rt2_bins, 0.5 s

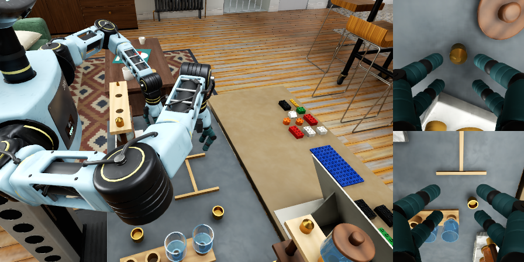R 454 -118 231, 0 -1 -100, 100 2 0, 41, tips 19 -28 131, 19 29 131, -19 29 131, -19 -28 131. L 370 226 33, 0 0 -100, 50 -87 0, 35, tips 18 25 131, 19 -26 131, -19 -26 131, -19 26 131. Base. Camera 324 -601 731, 20 72 -67, 97 -25 2

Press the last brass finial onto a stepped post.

0 128 128 128 128 128 128 161 128 128 128 128 128 128 128 128 128 128 128 128 127 128 122 128 128 128 191 128 126 129 128 126 129 128 128 129 128 127 129 128 128 128
